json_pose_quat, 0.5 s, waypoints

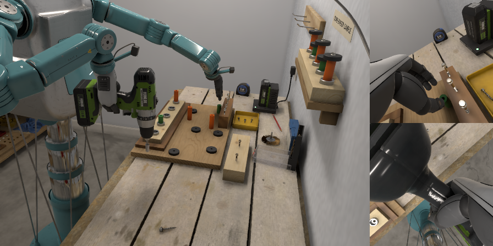R 346 -183 257, -8 73 -68, 7 -67 -74, 0, tips 15 58 109, 21 44 88, 5 37 78. L 591 367 109, 21 3 -98, 13 -99 0, 29, tips 15 -25 124, 21 -69 125, 4 -69 125. Base. Camera 748 -1034 648, -20 88 -44, 97 24 3
{"right": {"position": [0.346, -0.183, 0.257], "rotation": [0.402, -0.914, -0.050, 0.024], "gripper": 0.000, "thumb": [0.015, 0.058, 0.109], "index": [0.021, 0.044, 0.088], "middle": [0.005, 0.037, 0.078]}, "left": {"position": [0.591, 0.367, 0.109], "rotation": [0.008, -0.992, -0.066, -0.104], "gripper": 0.029, "thumb": [0.015, -0.025, 0.124], "index": [0.021, -0.069, 0.125], "middle": [0.004, -0.069, 0.125]}, "base": [0.000, 0.000, 0.000]}

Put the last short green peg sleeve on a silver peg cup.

{"right": {"position": [0.346, -0.184, 0.261], "rotation": [0.393, -0.918, -0.054, 0.015], "thumb": [0.020, 0.090, 0.080], "index": [0.019, 0.033, 0.075], "middle": [0.006, 0.035, 0.069]}, "left": {"position": [0.592, 0.368, 0.059], "rotation": [0.006, -0.993, -0.055, -0.104], "thumb": [0.015, -0.024, 0.124]}}
